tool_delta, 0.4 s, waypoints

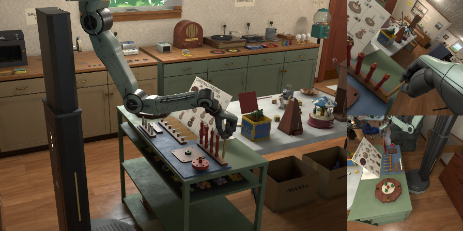R 257 798 1698, 6 100 3, 86 -7 51, 0, tips 19 47 148, 31 68 150, 8 62 149, -14 50 69. Base. Camera 1772, 0 38 92, 100 -1 0

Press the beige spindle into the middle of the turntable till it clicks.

R529488461t501509497i499493498m500499499r500502498 B500500500
